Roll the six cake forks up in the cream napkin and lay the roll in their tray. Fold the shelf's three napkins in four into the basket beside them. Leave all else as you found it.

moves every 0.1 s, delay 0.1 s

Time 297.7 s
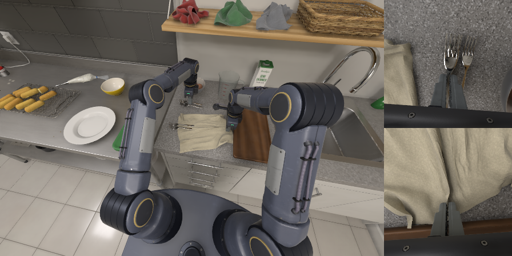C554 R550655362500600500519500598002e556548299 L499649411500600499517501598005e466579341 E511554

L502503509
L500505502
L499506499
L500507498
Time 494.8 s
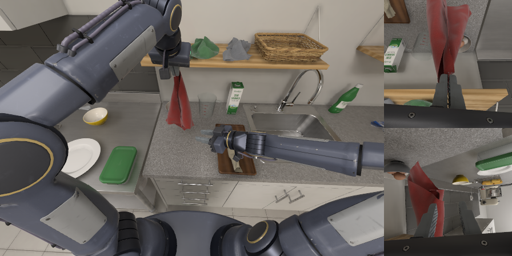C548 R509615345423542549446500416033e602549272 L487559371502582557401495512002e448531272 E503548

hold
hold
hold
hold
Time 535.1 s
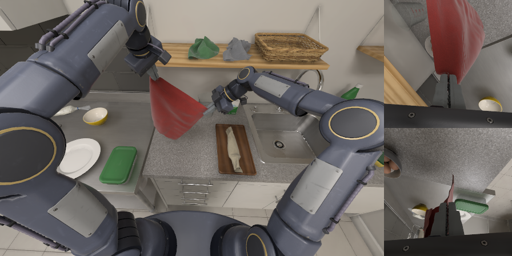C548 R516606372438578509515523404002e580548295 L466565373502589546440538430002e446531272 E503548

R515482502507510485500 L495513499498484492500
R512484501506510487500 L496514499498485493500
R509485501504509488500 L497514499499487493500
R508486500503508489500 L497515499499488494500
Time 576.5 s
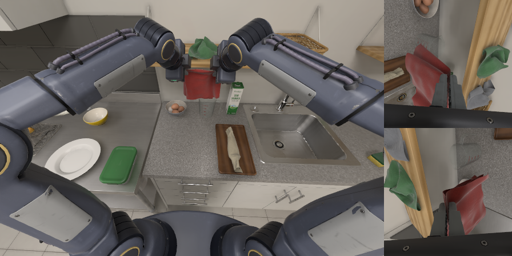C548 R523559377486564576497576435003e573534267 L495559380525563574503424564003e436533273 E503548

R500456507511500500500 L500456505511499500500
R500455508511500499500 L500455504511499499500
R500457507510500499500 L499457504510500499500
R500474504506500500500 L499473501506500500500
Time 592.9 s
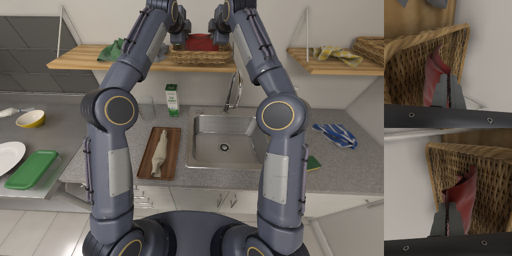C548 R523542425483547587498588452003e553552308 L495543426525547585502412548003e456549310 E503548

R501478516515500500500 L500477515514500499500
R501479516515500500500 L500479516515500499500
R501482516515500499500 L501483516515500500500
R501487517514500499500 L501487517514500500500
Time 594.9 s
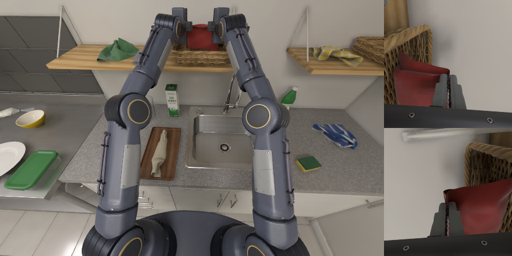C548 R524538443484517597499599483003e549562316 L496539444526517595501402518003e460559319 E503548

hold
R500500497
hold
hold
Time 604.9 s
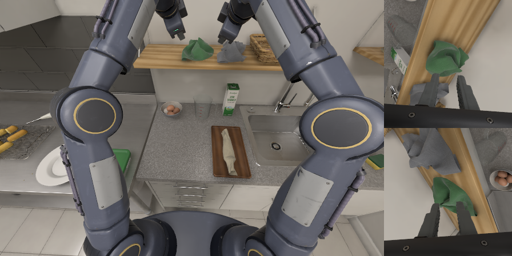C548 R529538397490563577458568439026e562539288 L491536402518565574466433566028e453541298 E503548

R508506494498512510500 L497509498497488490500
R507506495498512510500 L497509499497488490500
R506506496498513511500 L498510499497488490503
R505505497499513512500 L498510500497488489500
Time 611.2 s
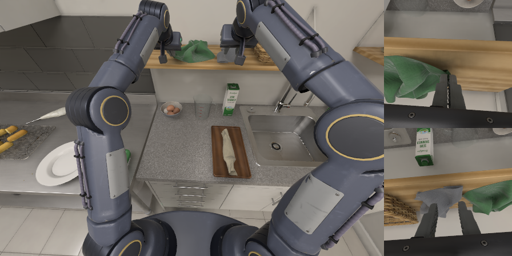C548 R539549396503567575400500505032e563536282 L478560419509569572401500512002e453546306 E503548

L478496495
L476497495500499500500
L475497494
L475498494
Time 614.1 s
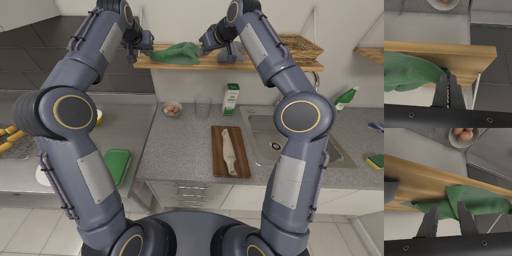C548 R512556409459566563416500445029e559549303 L453558414507569572400500510002e440542298 E503548

R493510506
R494511507
R496512507
R497512507
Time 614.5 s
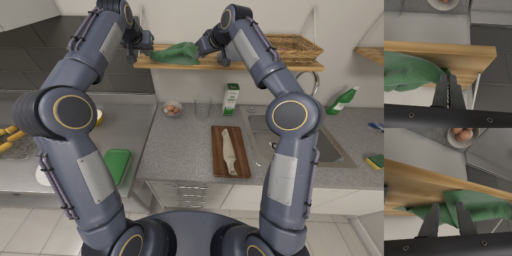C548 R508561412459566563416500445026e557551306 L453558414507569572400500510002e440542298 E503548

R498512506
R499507503
hold
R501503499
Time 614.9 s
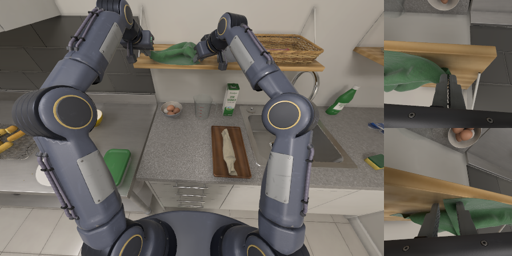C548 R507565415459566563416500445026e557553308 L453558414507569572400500510002e440542298 E503548

hold
hold
R499503498500499499496
R498503497500499499492
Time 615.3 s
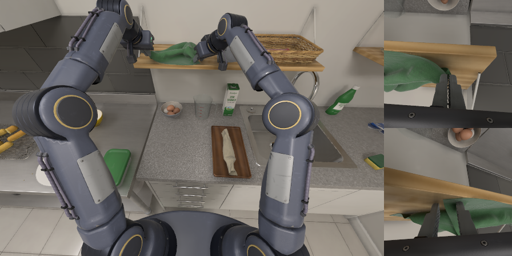C548 R507565415458565563416500445026e557552308 L453558415507569572400500510002e440542298 E503548

R497503497
R498503497499500500492
R498503497499500500493
R498503497499500499494
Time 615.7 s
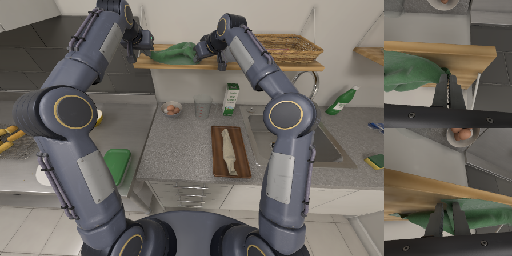C548 R506565415458565563417500445011e557552308 L453558415507569572400500510002e440542298 E503548

R498503497
R498503497500500499497
hold
R498503497499500500505
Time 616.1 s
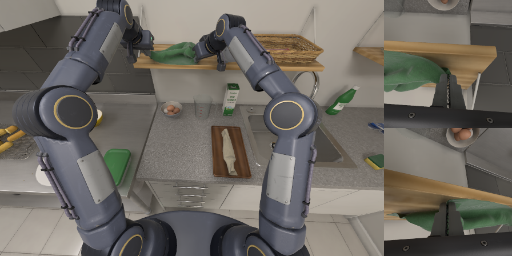C548 R506565414458565564417501445002e557552307 L453558414507569572400500510002e440542298 E503548

hold
hold
R499503498499500499495
hold
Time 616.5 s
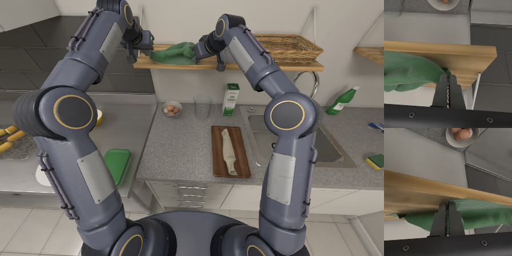C548 R505565414458565564417500445003e557551307 L453558414507569572400500510002e440542298 E503548

hold
hold
hold
hold
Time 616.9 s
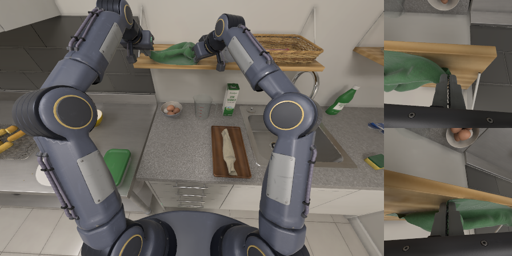C548 R505565414459565564416501445002e557551307 L453558414507569572400500510002e440542298 E503548

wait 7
R501497498499501500500 L499499498
R502492497499502500500 L498498498
R502486495500502500500 L497495497
R503484494500502500500 L498493496
R504484493500503500500 L499493495
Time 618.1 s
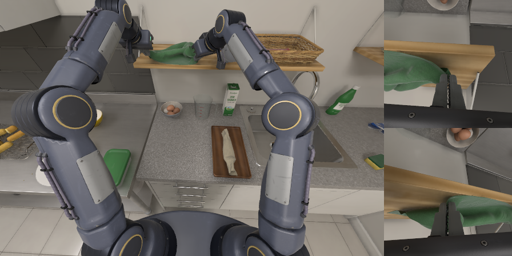C548 R506562413460566564415500447002e555551307 L452557414507569572400500510002e440542298 E503548

R503484492 L499492495
R503484491500502500500 L499491495
R503483491500503500500 L499490493
R503482488500504500500 L500489491
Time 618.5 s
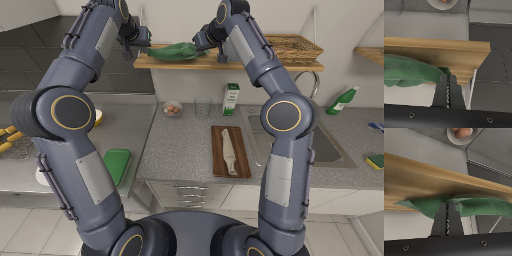C548 R507556411462566565414500449002e554550305 L452554413507569572400500510002e440542298 E503548

R503482485500505500500 L499488487501501500500
R503481481500506500500 L499486482
R502481477500506500500 L499482477502501500500
R502480472500506500500 L500480472
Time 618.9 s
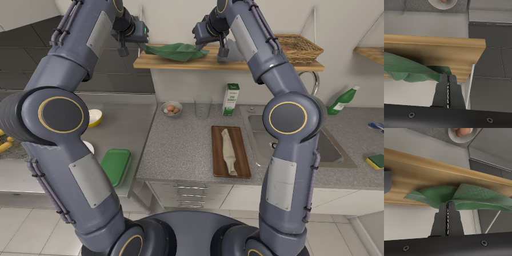C548 R508548405467566567410500456002e553546301 L451549408508569572401500511002e438540293 E503548

R503480469499506500500 L499478469501501500500
R501479466499506500500 L499476466501502500500
R501481468499506499500 L499477467
R501488479 L499485478
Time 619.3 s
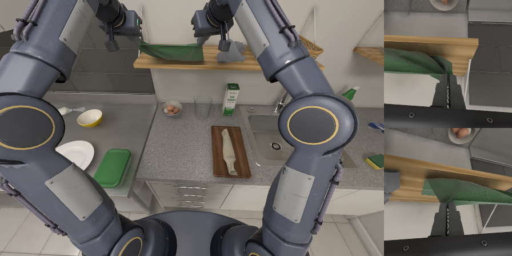C548 R508540393473566570407500464002e554540291 L451540396509567574401500512002e435536283 E503548

R501495492
L501500501500500500500
hold
hold
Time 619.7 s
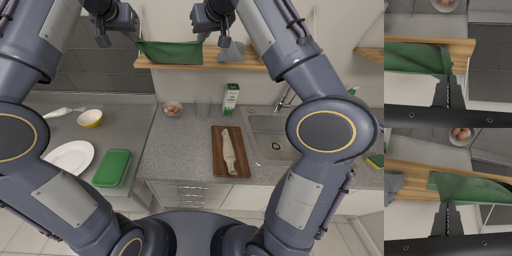C548 R508537388475567570406500467002e554538288 L450537391509567574401500513002e434535280 E503548

hold
hold
hold
R501499497 L501499496
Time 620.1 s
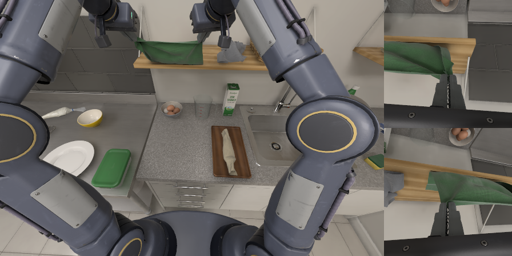C548 R508537388475567570406500466002e554538288 L450537391509567574401500513002e434535280 E503548

R501494485500502500500 L500494485500501500500
R500488472500504500500 L500488472499502500500
R500487464499505500500 L500487465
R500491466498505500500 L500491466499501500500
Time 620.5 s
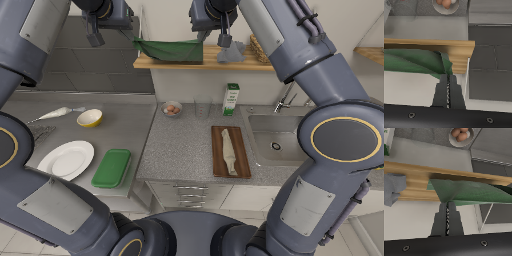C548 R508534381478567571405500470002e556536283 L450534384511567573401500515002e432534275 E503548

R501495470498505499500 L501495470499502500500
R501497471499505499500 L501497472498502500500
R501498472499505500500 L501498472498502500500
R501499472499505500500 L501499472498502500500
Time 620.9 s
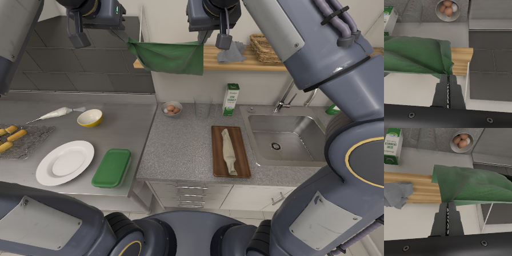C548 R508532369483569571403500477002e558533275 L450532371512569572401500517002e428534266 E503548

R501503473498504499500 L501502472498501501500
R500508473497503499500 L501507473497500501500
R500514473496502500500 L501513473497500501500
R501518473496502500500 L501518474496501501500
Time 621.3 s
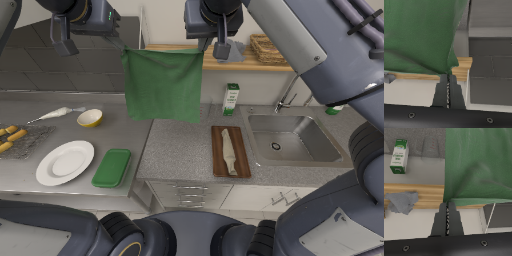C548 R508534358488571569402500482002e561532268 L450534360512571569402500518002e424534258 E503548

R501522475496502499500 L501522475496500500500
R501525478496502499500 L501525478496500500500
R501525483496503500500 L501525482496500501500
R501526486496503500500 L501526487496500501500
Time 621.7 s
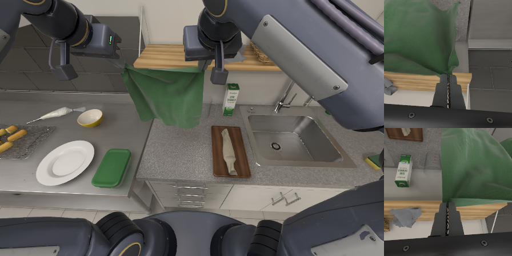C548 R509544349490575566401500485002e567531263 L450544351512575565402500518002e419536249 E503548

R501525491496502499500 L501525492496500501500
R501526494495501499500 L501526494496500501500
R502527496495501500500 L501526495495500501500
R502527497495501500500 L502527496495500501500
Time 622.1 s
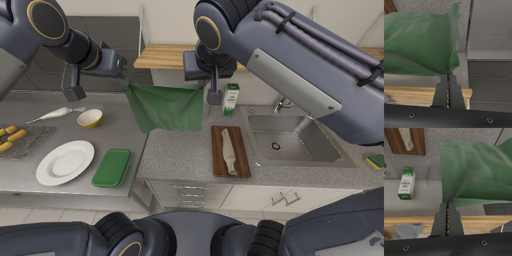C548 R509555345493579561401500488002e569532260 L451555348511579561402500518002e417538245 E503548

R501528497495501500500 L502528497495500501500
R501529497495501499500 L501529497496500501500
R501530496496501499500 L501530497496500500500
R501531496496501500500 L501531496495500500500
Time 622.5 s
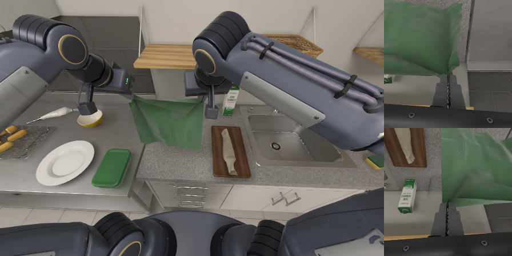C548 R509568344495583555401500490002e570532260 L451568347510583555402500518002e417538244 E503548

R501533497495501500500 L501532497495501501500
R501531498495501500500 L501531498496501501500
R501520498 L500520498
R501507498 L500507498499500500500
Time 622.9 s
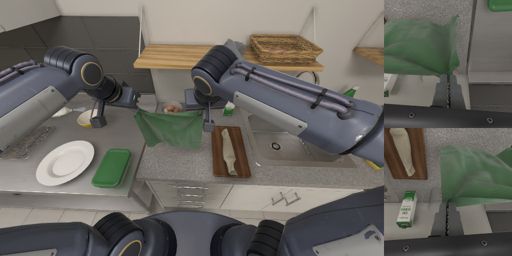C548 R509581344495587550400500491002e570532261 L451581346510586550402500518002e418538244 E503548

hold
hold
hold
hold
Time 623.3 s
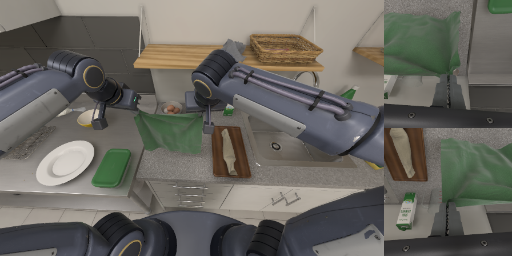C548 R509582344495587550400500491002e570532261 L451582346510586549402500518002e418538244 E503548

L501499499
hold
hold
L501499499
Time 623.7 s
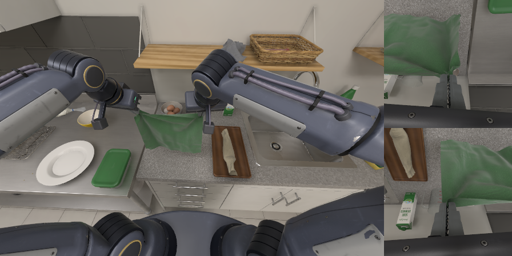C548 R509582344495587550400500491002e570532261 L451582346510586549402500518002e418538245 E503548

hold
hold
hold
hold
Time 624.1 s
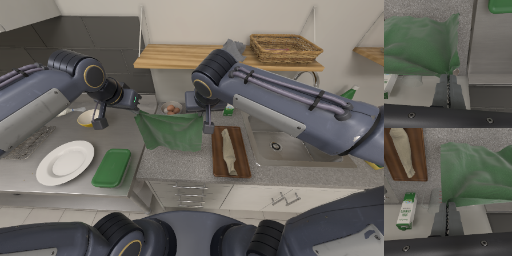C548 R509582344495587550400500491002e570532261 L451582346510586549402500518002e418538245 E503548

hold
hold
hold
hold
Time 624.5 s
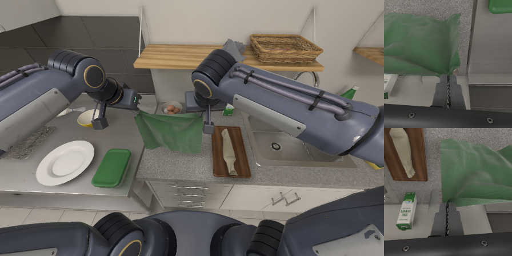C548 R509582344495587550400500491002e570532261 L451582346510586549402500518002e418538245 E503548

hold
hold
hold
R501515490 L501514490499499501500
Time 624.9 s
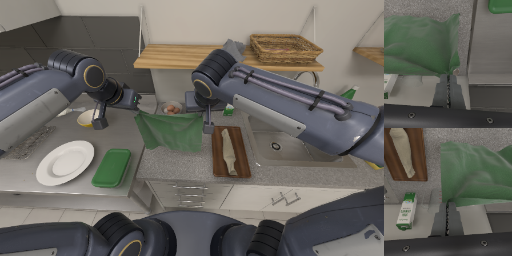C548 R509582344495587550400500491002e570532261 L451582346510586549402500518002e418538245 E503548

R501529481499501500500 L501529481
R501533479498501500500 L501534479499498500500
R501532482498502500500 L501532482
R501529489498502500500 L501528489498499500500
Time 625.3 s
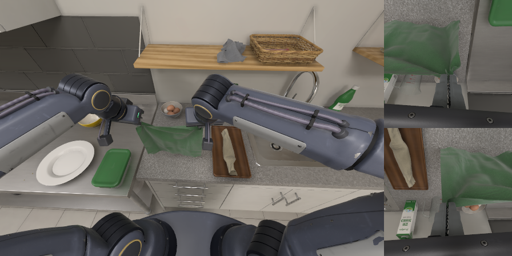C548 R509593337496587549400500492002e572532260 L452593340508587548401500516002e416539241 E503548

R501526494 L501526494498499500500
R501522500499501500500 L501522500499498500500
R501520505 L501520505
R501517510500502500500 L501517510500499501500
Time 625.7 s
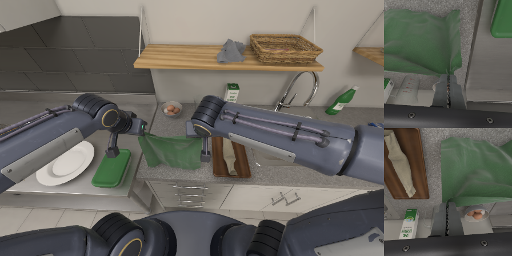C548 R510604336497588547400500494002e571532261 L452604339507588547401500514002e417539240 E503548

R501516513 L501516513500499500500
R502516514 L501516514500499500500
R501517514 L501517514
R501517514 L501517514
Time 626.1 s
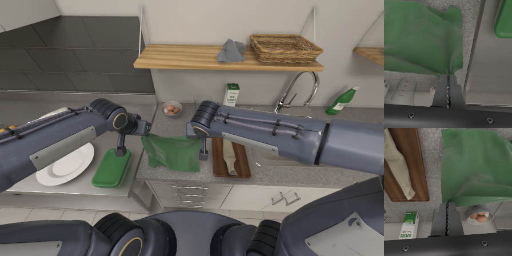C548 R510611342498588547400500496002e567532265 L452611344506588547401500513002e420536247 E503548

R501518515 L501517514
R501517515500501500500 L501517515
R502517516 L502517516
R502517516 L501517516500499500500
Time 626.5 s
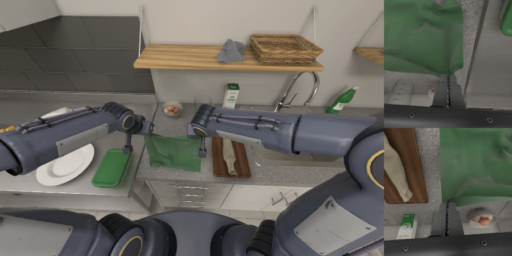C548 R510619348498588547400500496002e562532271 L452619351506588547401500513002e423535256 E503548

R501517517 L501517516
R501517518 L501517517
R501517518 L502517519
R501517519 L502517520
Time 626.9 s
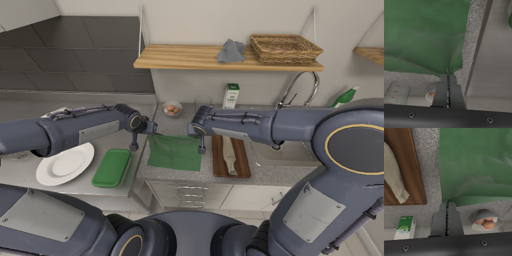C548 R510627356498588547400500496002e558534278 L453627359506588546401500512002e427534267 E503548

R502517520 L501517520
R502517520 L501517520
R502517521 L501517521
R501517521 L501517521
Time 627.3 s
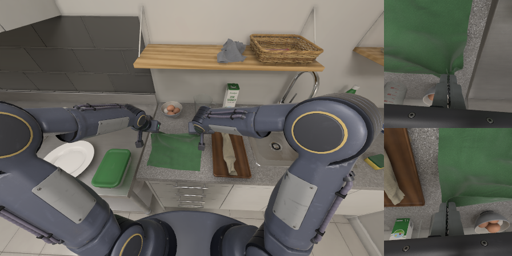C548 R511635365498588547400500496002e553537287 L453635368506588546401500512002e430536279 E503548

R502518522500501500500 L502517522
R502517523 L502517523
R502517524 L501517524501499500500
R501517525 L501516524
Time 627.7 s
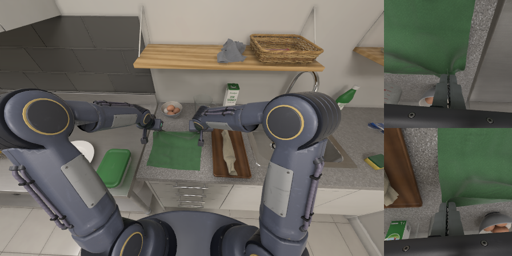C548 R512642375499589546400500497002e549543296 L454642378506588546401500512002e434540291 E503548

R501516524 L501516524
R501510515 L502510515
hold
L501498498
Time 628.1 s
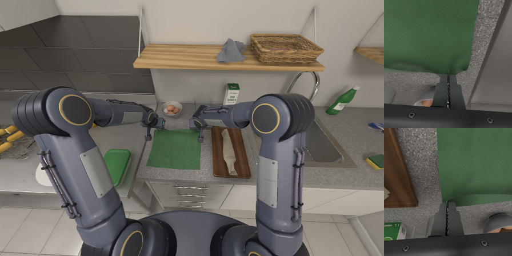C548 R512648383499589546400500497002e547549303 L454648386505588547401500511002e436545300 E503548

hold
hold
hold
L500499499
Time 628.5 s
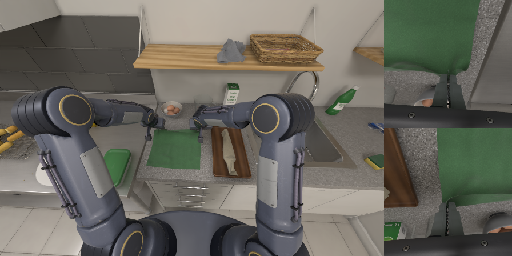C548 R512648383499588547400500497002e547549303 L454648386505588547401500511002e436545301 E503548

R501499497 L500498498
R500497490501500500500 L500497491
R499496483502500500500 L499496483501500500500
R498496478502500500500 L499496479502500500500
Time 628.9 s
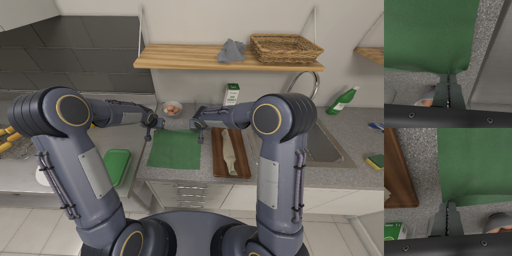C548 R511648381499588548400500497002e547548302 L454648384505588547401500511002e436544300 E503548

R499497478 L499497479
R499499479501501500500 L499499479501500500500
R499500480502501500500e496493488 L499499480501500500500
R499501479e496493488 L499500480502500500500
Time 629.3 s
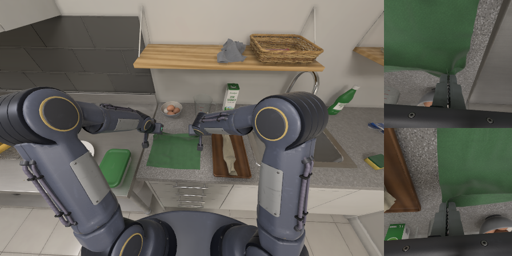C548 R511647372499587550400500498002e545543296 L453647375506587549401500511002e436540294 E503548

R500502478501500500500 L499502479
R500504478501500500500 L500505479501500500500
R499507478501500500500 L500508479501500500500
R499510479501500500500 L500509480
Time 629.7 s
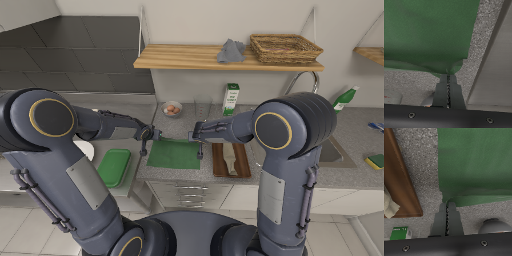C548 R510648364499586551400500498002e542540291 L453648367506586551401500511002e438538289 E503548

R500511479501500500500 L500510480501500500500
R500511480501500500500 L500511480
R500511480501500500500 L500511481501500500500
R499511481501500500500 L500511483502500500500
